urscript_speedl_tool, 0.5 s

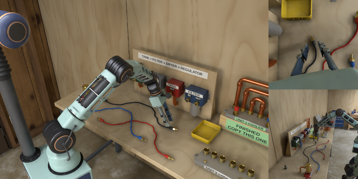R 156 933 1170, 37 91 -18, -44 0 -90, 42. Base. Camera 992, -2 52 85, 100 4 0

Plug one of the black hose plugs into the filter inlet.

speedl(in_tool([0.001, 0.002, 0.072, 0.04, 0.05, -0.08]), a=5)
rq_move(198)
set_base([0.000, 0.000, 0.000])
